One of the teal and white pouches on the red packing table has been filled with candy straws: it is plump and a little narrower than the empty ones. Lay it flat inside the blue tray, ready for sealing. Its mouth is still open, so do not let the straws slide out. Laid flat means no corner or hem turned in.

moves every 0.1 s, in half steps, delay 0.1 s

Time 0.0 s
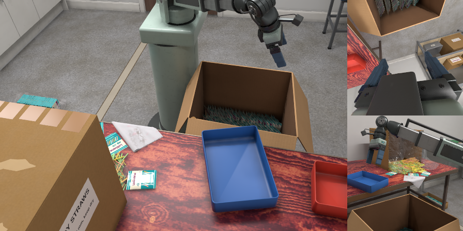C544 R581669490542590508522481596094e547625507

hold
R482504490492488503500
R453508473480468509500
R428514459472452514500
R411518451466440517500
R405522448468434519500
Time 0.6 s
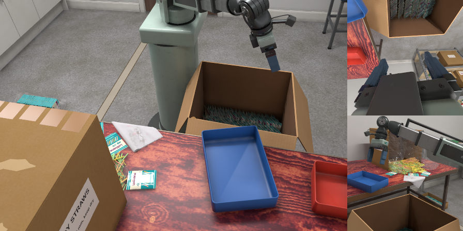C544 R569672484534594503496498600094e542625505

R401524447469432523500
R402526445470430524500
R399528445473430524500
R402528445478432526500
R402530445479430530500
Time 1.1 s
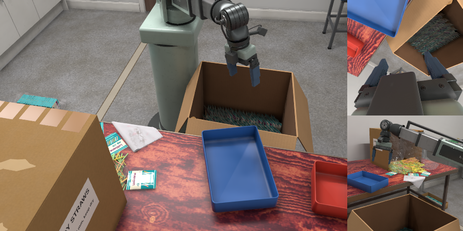C544 R543679470516599493437515576094e529628497

R402532445483430531500
R404532447486432531500
R404534447487432533500
R404536447492430534500
R405536448495430537500
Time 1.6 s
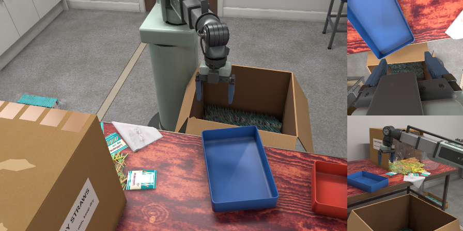C544 R516687455495598483402498520094e517636490

R408538448497432537500
R408538448500432540500
R411540451504432541500
R412540452506434542500
R415540452509434542500
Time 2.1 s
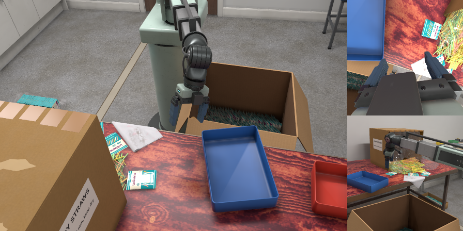C544 R491698442475593474416465458094e505647482

R419538454513436544500
R422540457514438545500
R423540458516440547500
R430538462519442547500
R439538465523446545500
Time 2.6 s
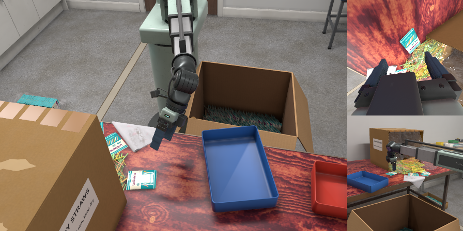C544 R470709430456583465472450418094e495661475

R445536468523452545500
R463524478516468530500
R484510490507486513500
hold
hold
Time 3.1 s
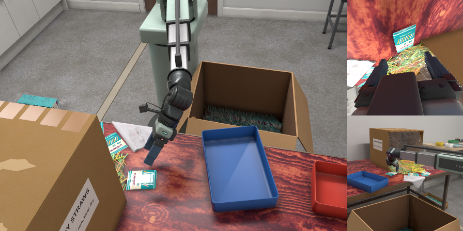C544 R460715424446575461511461409094e491672471

R500500500501500499500
R491510489510500487500
R486520477517500474500
R481526470521500467500
R483528475522500469500
R481528476522500469500
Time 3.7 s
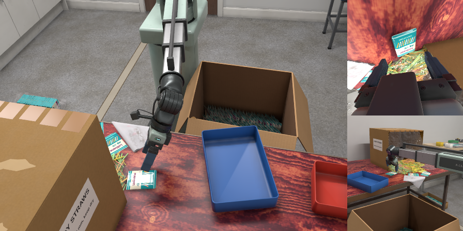C544 R457719420458586470506469405094e483669462

R486530477522500469500
R487532482524500467500
R491532486524500467500
R491532489521502467500
R496532493520502472500
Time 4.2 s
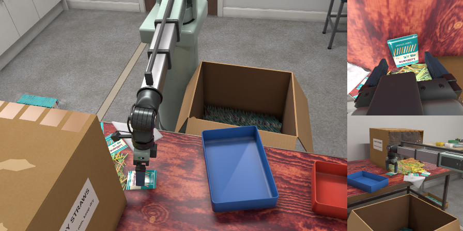C544 R453727414486598490499490401094e465670445

R497528497513500482500
R500520500
R499514501
R500510500
hold
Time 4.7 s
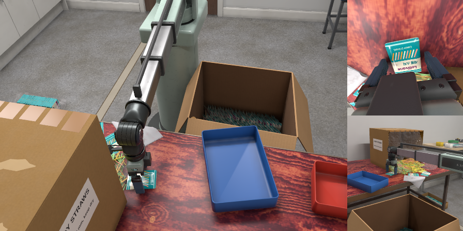C544 R453733414500600499498499400094e457675439

R500502500
hold
hold
R500500500500500500481
hold
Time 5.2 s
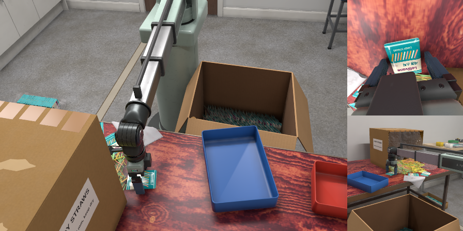C544 R453734414500600499498499400094e457676439

hold
hold
hold
hold
R501500501500502500500
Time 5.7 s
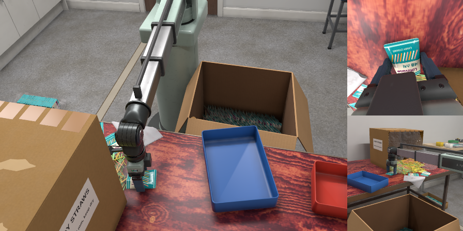C544 R453734414500600499498499400075e457676439

R507500507501516501500
R513502513503530500500
R516502518501536499500
R519500521500538500500
R524500524500538500500
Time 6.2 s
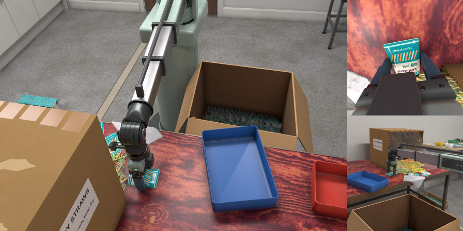C544 R455734416500600500480500402075e459676441

R527500527500538500500
R530500530500538500500
R533500530500536500500
R534500531500536500500
R537500534500538500500
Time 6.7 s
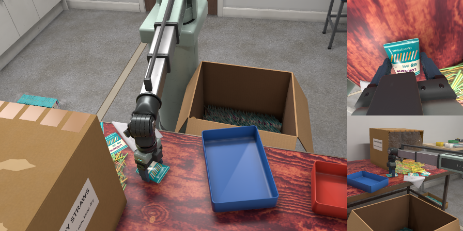C544 R463734423500600500447500415075e466676448

R541500535500538500500
R544500535500538500500
R544500538500538500500
R543500539500536500500
R543500542500538500500
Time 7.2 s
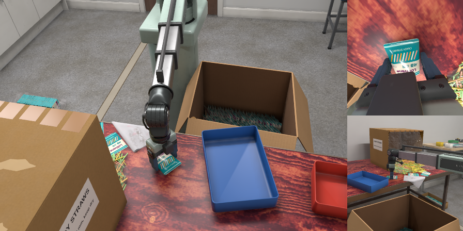C544 R473734433500600500421500439075e476676458

R538500541501538499500
R536500544501538499500
R533500546500536500500
R529500548500536500500
R523500545500538500500
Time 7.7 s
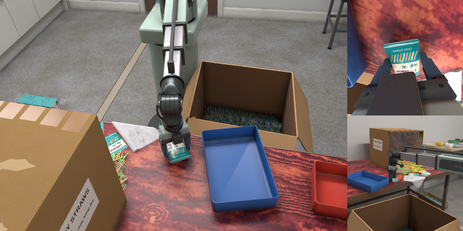C544 R484734445500600500404500470075e485676470

R520500545500538500500
R517500542500536500500
R513500538500538500500
R510500532500538500500
R507500524500536500500
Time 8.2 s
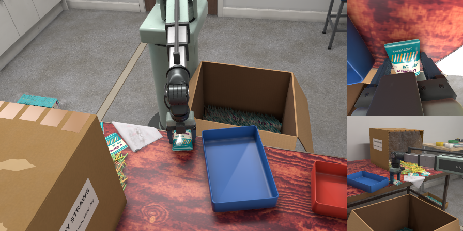C544 R489734456500600500400500506075e489676481

R504500516501536499500
R503500508501538499500
R501500504500536500500
R500500500500522500500
hold
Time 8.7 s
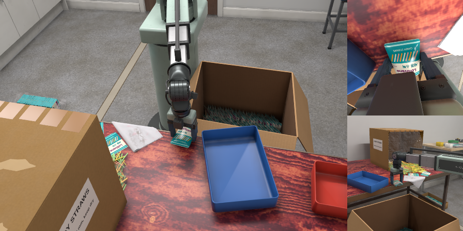C544 R490734460500600500408500539075e490676485

R500500500
hold
R500500500500500500509
hold
hold
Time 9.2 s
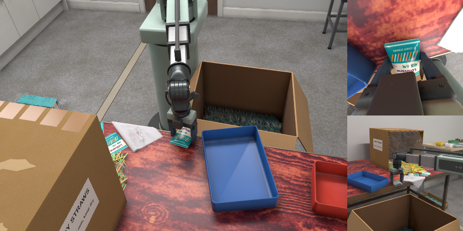C544 R490734460500600500409500542075e490676485

hold
hold
hold
R500498500
R500484500
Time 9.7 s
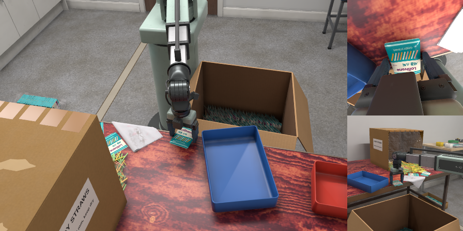C544 R490734460500600501409500542084e490676485

R501470501500496503463
R503466506497484514500
R504468510493470527500
R509472514492462534500
R509478517492460534500
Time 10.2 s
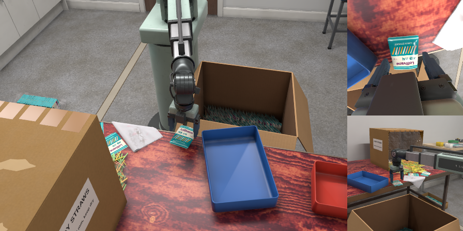C544 R491727461490599498406491532081e496670488

R510484518492462534500
R511488520492462534500
R514492523492460534500
R513496521492462534500
R511500523492462534500
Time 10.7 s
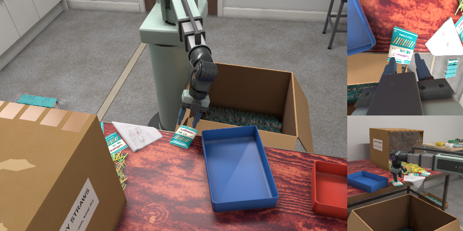C544 R494723466463591481407462498047e511671502

R513502521492462534500
R511506520492462534500
R509510517492462534500
R507512516492460534500
R507514513492462534500
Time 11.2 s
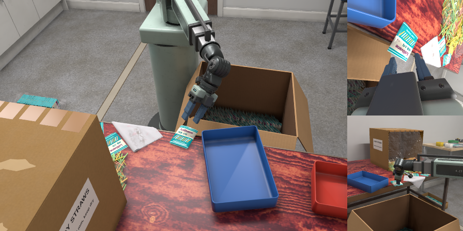C544 R496724472447574458430434472047e521680520

R504516510492462534500
R503518506492460534500
R501520501492460534500
R499520499493466530500
R499512499496478518500
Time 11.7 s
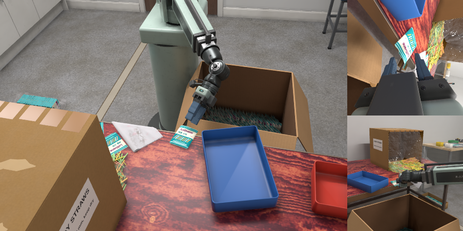C544 R498729474447552433468415459047e521693536

hold
hold
R491508486500500500492
R483514475500500500479
R483516475
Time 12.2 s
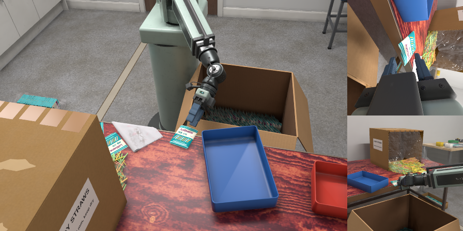C544 R497731473449546427480412458047e519698538

R487512485
R494506492
hold
R500500500500500500474
hold
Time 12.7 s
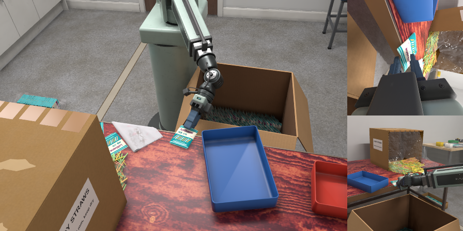C544 R494733469449546427480412458026e517700534

hold
hold
hold
hold
hold
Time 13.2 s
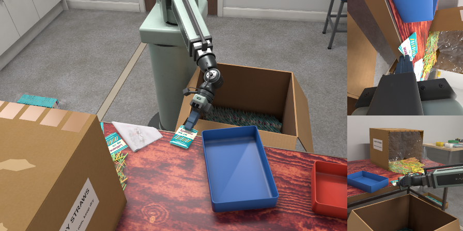C544 R494733469449546427480412458001e517700534

hold
R500484500
R500466500503498500500
R500446500503492500500
R500430497504486501500
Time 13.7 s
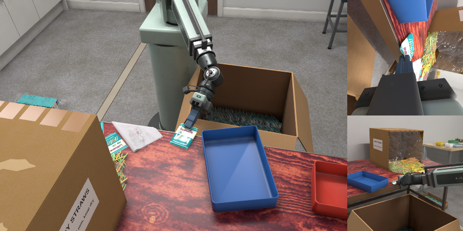C544 R494730469450547427480412457001e517696534

R501418490506482500500
R503412480508478500500
R504414473508474500500
R503420475508470500500
R500430480510468501500
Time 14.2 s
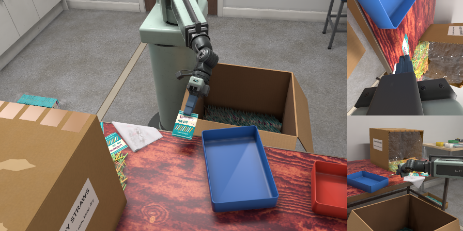C544 R495709465463552423488415448001e511677534

R500444489510470501500
R500468494506480500500
hold
hold
hold
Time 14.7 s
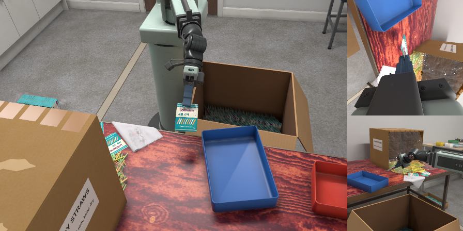C544 R495697462479557421499419442001e504665533

R500500500
hold
R504500496
R518496476501494501500
R536494449503488500500
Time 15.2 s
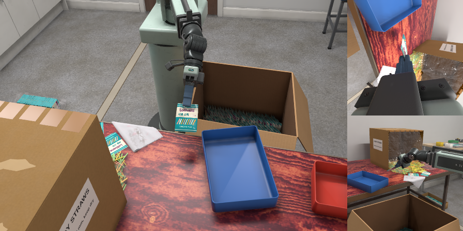C544 R495697462479557421499419442001e504665532

R549492428506486500500
R555492419506484500500
R555494416506482500500
R556496415506482500500
R557498416506482500500
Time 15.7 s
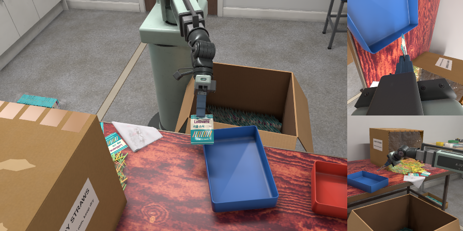C544 R508695444489561421507422438001e510662514

R559502415506480500500
R557508416507480499500
R556514418507480499500
R555526419507478499500
R550540426508476500500
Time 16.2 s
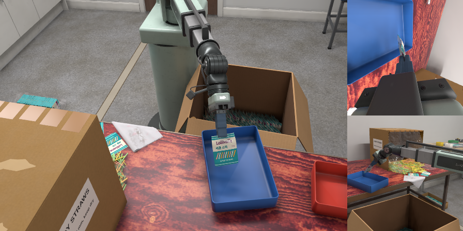C544 R523696421503566425518425436001e517660489

R545558435508476500500
R535570450506480500500
R520570472503488500500
R508562489501496499514
R496552510
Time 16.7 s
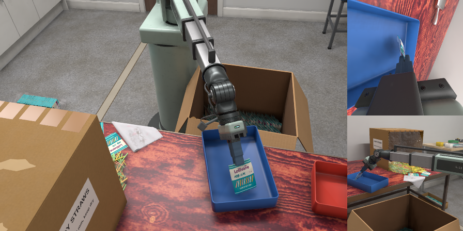C544 R534712406516570430530429436001e520672470

R487546524500500500500
R486546528
R489546523
R496540513
R499528504
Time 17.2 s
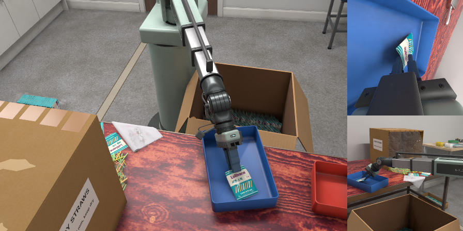C544 R531725410517570431530429436015e518683475

R500516500
R500506500
hold
hold
R497498506510500504500
